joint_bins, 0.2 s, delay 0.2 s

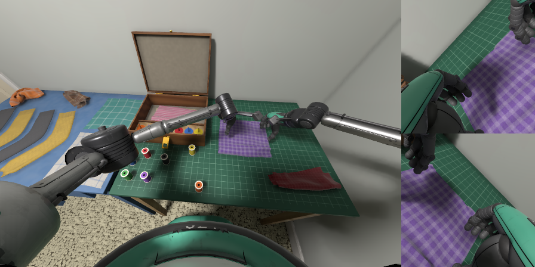R joints 68 74 -86 110 52 -43 44, 488 -299 73, -3 2 -100, 99 13 -3, 55, tips 15 12 124, 21 82 126, 4 82 125, -13 83 122, -27 85 109. L joints 61 4 -75 77 30 -70 52, 514 -131 74, -5 -1 -100, -94 34 4, 55, tips 15 -12 124, 21 -82 125, 4 -82 125, -12 -82 122, -28 -84 110. Torso joints 300. Base. Head 0 48. Camera 108 0 549, 61 0 -79, 0 -100 0

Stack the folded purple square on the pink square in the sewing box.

128 127 128 126 128 129 128 136 128 130 128 128 125 128 128 126 128 128 126 128 128 125 128 128 128 128 127 128 129 127 135 128 126 128 128 131 128 128 130 128 128 131 128 127 130 128 128 128 128 128 128 128
